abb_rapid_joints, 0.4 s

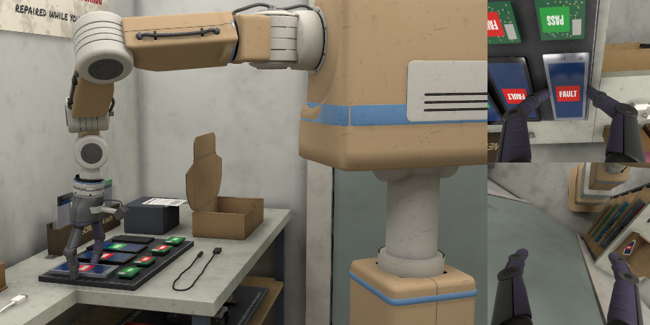R joints 160 16 -130 92 -84 64 54, 334 -236 475, 0 0 -100, 0 100 0, 126, tips 0 -74 146, 0 74 147. L joints 90 95 -125 95 -51 -8 57, 201 616 27, 6 9 -99, -85 53 -1, 56, tips 0 35 146, 0 -37 146. Torso joints 611. Base. Camera -994 628 398, 95 -27 -14, -28 -96 0
T_ROB_R: MoveAbsJ [159.8,16.3,-129.6,91.6,-83.8,63.9,54.0], vmax, fine, tool0;
T_ROB_R: g_MoveTo 126.1;
T_ROB_R: Set_thumb [0.0,-74.4,146.1];
T_ROB_R: Set_index [0.0,73.6,146.7];
T_ROB_L: MoveAbsJ [89.9,95.0,-124.9,95.0,-51.1,-7.9,57.0], vmax, fine, tool0;
T_ROB_L: g_MoveTo 56.2;
T_ROB_L: Set_thumb [0.0,35.5,145.6];
T_ROB_L: Set_index [0.0,-37.3,146.0];
Set_torso [611.2];
Set_base [0.0,0.0,0.0];

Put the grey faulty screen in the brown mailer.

T_ROB_R: MoveAbsJ [159.8,16.4,-129.6,91.7,-83.8,63.9,54.0], vmax, fine, tool0;
T_ROB_L: MoveAbsJ [90.9,96.4,-122.5,96.3,-55.1,-8.7,56.9], vmax, fine, tool0;
T_ROB_L: g_MoveTo 39.7;
T_ROB_L: Set_thumb [0.0,22.3,143.6];
T_ROB_L: Set_index [0.0,-14.9,142.0];
